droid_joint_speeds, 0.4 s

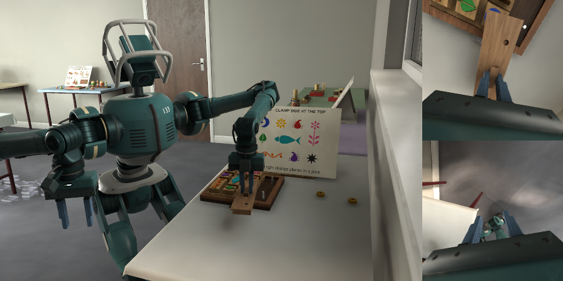R joints 111 69 -99 101 -81 100 -118, 430 -371 168, -1 0 -100, -50 -87 1, 46. L joints 110 38 -111 103 -76 78 12, 453 153 100, 0 -1 -100, 76 65 -1, 15. Torso joints 258. Base. Camera 1231 -543 580, -78 56 -29, 60 80 -4

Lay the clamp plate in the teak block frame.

[0.00, 0.00, 0.00, 0.00, 0.00, -0.01, 0.00, 0.58, 0.19, 0.84, -0.16, 0.50, -0.15, 0.13, -0.61, 1.00, 0.003, 0.000, 0.000, 0.000]
